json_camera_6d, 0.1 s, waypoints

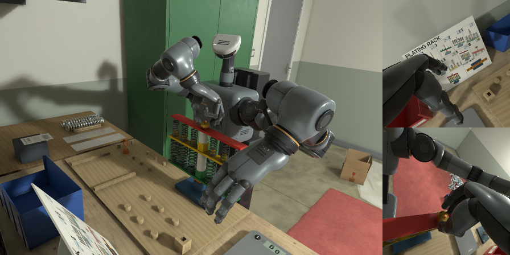R 48 -23 822, -6 92 39, 100 5 5, 29, tips 16 24 123, 26 70 125, 6 69 124, -13 40 66. L 79 135 513, -22 81 55, 80 -18 58, 96, tips 17 13 122, 29 -106 123, 6 -107 125, -18 -107 121. Camera 1486, 6 -92 -38
{"right": {"position": [0.048, -0.023, 0.822], "rotation": [-0.028, -0.388, 0.921, 0.998, 0.045, 0.049], "gripper": 0.029, "thumb": [0.016, 0.024, 0.123], "index": [0.026, 0.070, 0.125], "middle": [0.006, 0.069, 0.124], "ring": [-0.013, 0.040, 0.066]}, "left": {"position": [0.079, 0.135, 0.513], "rotation": [-0.565, -0.563, 0.604, 0.796, -0.179, 0.578], "gripper": 0.096, "thumb": [0.017, 0.013, 0.122], "index": [0.029, -0.106, 0.123], "middle": [0.006, -0.107, 0.125], "ring": [-0.018, -0.107, 0.121]}}

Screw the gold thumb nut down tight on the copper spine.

{"right": {"position": [0.048, -0.018, 0.826], "rotation": [-0.028, -0.388, 0.921, 0.998, 0.049, 0.051], "gripper": 0.023, "thumb": [0.017, 0.024, 0.123], "index": [0.026, 0.065, 0.125], "middle": [0.006, 0.065, 0.124], "ring": [-0.013, 0.040, 0.067]}, "left": {"position": [0.079, 0.135, 0.514], "rotation": [-0.570, -0.554, 0.607, 0.793, -0.178, 0.583], "gripper": 0.096, "thumb": [0.017, 0.013, 0.122], "index": [0.029, -0.106, 0.123], "middle": [0.006, -0.107, 0.125], "ring": [-0.018, -0.107, 0.121]}}
